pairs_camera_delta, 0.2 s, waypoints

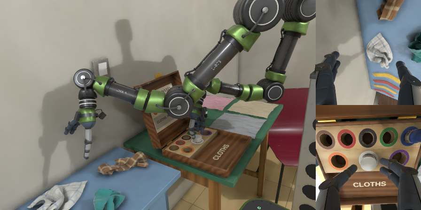R 187 132 1045, 10 93 35, 57 -34 74, 52, tips 0 -35 146, 12 34 147, -12 34 146. L -302 141 819, -39 86 32, 64 50 -58, 126, tips 0 75 145, 12 -74 147, -12 -74 147. Base. Camera 1357, -10 -93 -34

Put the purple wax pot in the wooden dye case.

R: position x=+15 y=-15 z=+12 rotation rx=-0.4 ry=-0.1 rz=+0.4 grip=+1 thumb thumb_x=+0 thumb_y=+0 thumb_z=-1 index index_x=+0 index_y=+0 index_z=+0 middle middle_x=+0 middle_y=+0 middle_z=+0 | L: rotation rx=+0.0 ry=+0.0 rz=+0.1
